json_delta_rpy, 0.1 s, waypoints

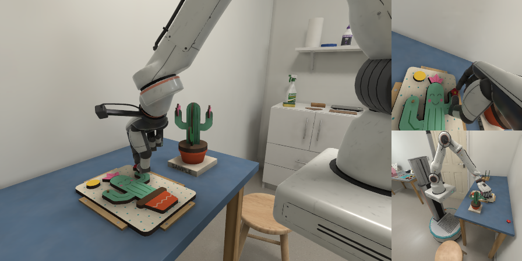R 557 243 37, 4 -2 -100, 95 -30 5, 8, tips 25 44 155, 25 85 157, 9 62 95, -14 59 85, -31 58 77. Base. Camera 40 518 319, 69 -66 -28, -69 -73 2

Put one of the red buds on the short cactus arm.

{"arm": {"position": {"x": 2.6, "y": -0.3, "z": -5.7}, "rotation": {"roll": 0.4, "pitch": -0.1, "yaw": 2.5}, "grip": 0.03, "thumb": {"thumb_x": 0.1, "thumb_y": 2.4, "thumb_z": -1.1}, "index": {"index_x": 1.0, "index_y": -3.6, "index_z": -1.1}, "middle": {"middle_x": 0.0, "middle_y": 0.1, "middle_z": 0.6}, "ring": {"ring_x": -0.1, "ring_y": 0.4, "ring_z": -0.4}, "little": {"little_x": 0.4, "little_y": 0.1, "little_z": -0.1}}, "base": {"forward": 0.2, "left": 0.0, "turn_left": 0.0}}
